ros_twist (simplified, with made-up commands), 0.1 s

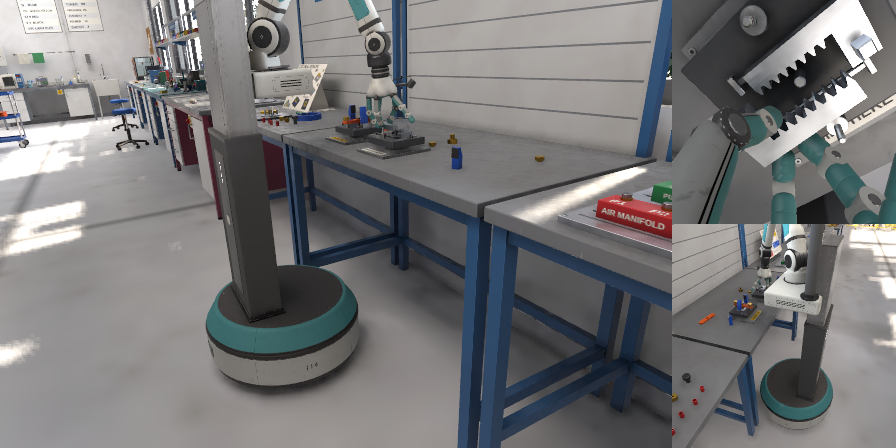R 369 -222 915, 8 1 -100, -100 2 -8, 21, tips 0 -16 150, 113 -37 129, 11 15 149, -13 17 149, -113 -37 129. Base. Camera -427 -1573 1150, 37 86 -35, 90 -42 -6

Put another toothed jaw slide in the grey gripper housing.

twist: {linear: {x: 0.000, y: 0.000, z: 0.000}, angular: {x: 0.00, y: 0.00, z: -0.06}}
gripper: {position: 0.006}
thumb: {thumb_x: 0.000, thumb_y: 0.000, thumb_z: 0.000}
index: {index_x: 0.000, index_y: 0.000, index_z: 0.000}
middle: {middle_x: 0.000, middle_y: 0.000, middle_z: 0.000}
ring: {ring_x: 0.000, ring_y: 0.000, ring_z: 0.000}
little: {little_x: 0.000, little_y: 0.000, little_z: 0.000}
cmd_vel: {linear: {x: 0.000, y: 0.000}, angular: {z: 0.00}}
